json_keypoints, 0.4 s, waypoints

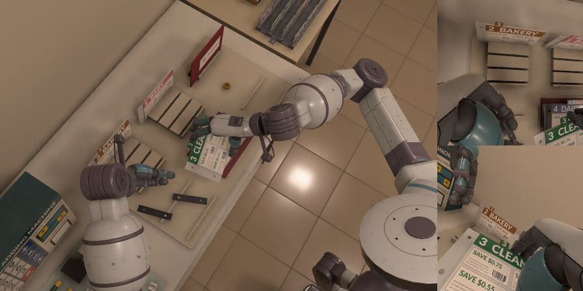R 704 3 156, 19 17 -97, 91 34 24, 106, tips 21 -6 154, 30 120 155, 6 121 155. L 727 190 215, -51 -70 -49, -54 -18 82, 16, tips 22 -40 153, 30 -76 154, 6 -76 154. Base. Camera 413 494 1386, 20 -37 -91, -76 -64 9
{"right": {"points": [681.3, -17.6, 272.5, 646.8, -18.5, 141.4, 761.2, 24.7, 171.6], "thumb": [21.0, -6.1, 153.7], "index": [29.7, 119.8, 154.5], "middle": [5.8, 120.8, 154.5]}, "left": {"points": [788.3, 275.0, 273.4, 717.1, 187.2, 229.3, 736.5, 193.7, 199.8], "thumb": [21.9, -39.8, 153.3], "index": [30.1, -76.1, 154.2], "middle": [6.0, -76.1, 154.3]}, "base": [0.0, 0.0, 0.000]}

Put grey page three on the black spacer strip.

{"right": {"points": [711.4, -74.5, 227.5, 665.1, -76.3, 103.6, 774.5, -59.5, 112.2], "thumb": [21.6, 5.1, 155.6], "index": [29.2, 110.3, 155.9], "middle": [5.8, 118.8, 154.6]}, "left": {"points": [778.5, 288.7, 296.3, 717.4, 209.7, 227.4, 744.6, 216.9, 204.6], "thumb": [20.9, -39.8, 153.3], "index": [30.1, -76.0, 154.2], "middle": [6.0, -76.2, 154.3]}, "base": [0.2, -0.1, 0.000]}
